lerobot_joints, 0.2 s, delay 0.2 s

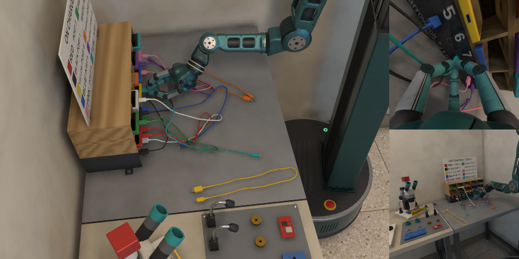R joints -7 4 87 42 -59 20, 586 131 42, 91 17 -37, 36 -78 52, 2, tips 0 -9 153, 7 4 152, -9 5 153. Torso joints 654. Base. Camera 245 1081 1058, 13 -61 -78, -99 -14 -6
{"j1.pos": -6.6, "j2.pos": 4.5, "j3.pos": 87.1, "j4.pos": 42.0, "j5.pos": -58.6, "j6.pos": 20.0, "grip.pos": 1, "thumb_x.pos": 0.0, "thumb_y.pos": -9.3, "thumb_z.pos": 152.7, "index_x.pos": 7.0, "index_y.pos": 4.0, "index_z.pos": 152.1, "middle_x.pos": -9.2, "middle_y.pos": 5.3, "middle_z.pos": 153.0, "t1.pos": 654.0, "forward.pos": 0.0, "left.pos": 0.0, "turn_left.pos": 0.0}

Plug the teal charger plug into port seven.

{"j1.pos": -6.8, "j2.pos": 5.5, "j3.pos": 86.0, "j4.pos": 42.1, "j5.pos": -58.1, "j6.pos": 19.8, "grip.pos": 0, "thumb_x.pos": 0.0, "thumb_y.pos": -5.2, "thumb_z.pos": 150.3, "index_x.pos": 7.9, "index_y.pos": 5.0, "index_z.pos": 153.2, "middle_x.pos": -3.9, "middle_y.pos": 2.1, "middle_z.pos": 150.5, "t1.pos": 654.0, "forward.pos": 0.1, "left.pos": 0.0, "turn_left.pos": 0.0}
